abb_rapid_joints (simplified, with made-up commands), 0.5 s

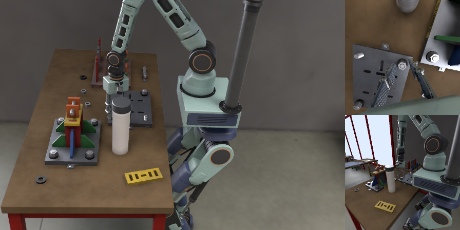R joints 11 35 -3 132 7 13 -137, 367 -79 801, 1 0 -100, 89 46 0, 44. Torso joints 363. Base. Camera 347 1422 1839, -13 -82 -56, -99 9 10
MoveAbsJ [10.6,34.6,-2.7,132.5,6.8,12.7,-137.2], v10, fine, tool0;
g_MoveTo 43.7;
Set_torso [362.6];
Set_base [0.0,0.0,0.0];

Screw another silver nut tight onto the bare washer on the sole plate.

MoveAbsJ [10.5,34.6,-2.8,132.5,6.9,12.7,-137.0], v10, fine, tool0;
g_MoveTo 11.6;
Set_base [-0.1,0.0,0.0];
